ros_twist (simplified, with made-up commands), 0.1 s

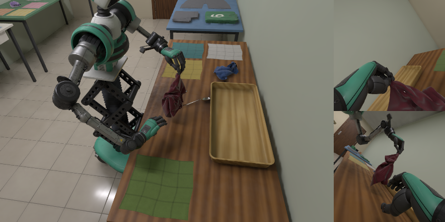R 362 -375 870, 33 63 -70, 33 62 71, 49, tips 15 15 124, 21 79 126, 4 79 126, -13 80 122, -27 82 109. L 443 -172 1076, 43 -29 -85, -70 48 -52, 0, tips 15 -59 117, 25 -59 126, 4 -53 124, -12 -49 121, -27 -51 110. Base. Camera 566 -1150 1680, -14 74 -66, 99 16 -3

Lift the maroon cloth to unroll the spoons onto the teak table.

right_twist: {linear: {x: 0.000, y: 0.000, z: 0.000}, angular: {x: 0.00, y: 0.00, z: 0.00}}
right_gripper: {position: 0.049}
right_thumb: {thumb_x: 0.000, thumb_y: 0.000, thumb_z: 0.000}
right_index: {index_x: 0.000, index_y: 0.000, index_z: 0.000}
right_middle: {middle_x: 0.000, middle_y: 0.000, middle_z: 0.000}
right_ring: {ring_x: 0.000, ring_y: 0.000, ring_z: 0.000}
right_little: {little_x: 0.000, little_y: 0.000, little_z: 0.000}
left_twist: {linear: {x: 0.000, y: 0.000, z: 0.000}, angular: {x: 0.00, y: 0.00, z: 0.00}}
left_gripper: {position: 0.000}
left_thumb: {thumb_x: 0.000, thumb_y: 0.000, thumb_z: 0.000}
left_index: {index_x: 0.000, index_y: 0.000, index_z: 0.000}
left_middle: {middle_x: 0.000, middle_y: 0.000, middle_z: 0.000}
left_ring: {ring_x: 0.000, ring_y: 0.000, ring_z: 0.000}
left_little: {little_x: 0.000, little_y: 0.000, little_z: 0.000}
cmd_vel: {linear: {x: 0.000, y: 0.000}, angular: {z: 0.00}}
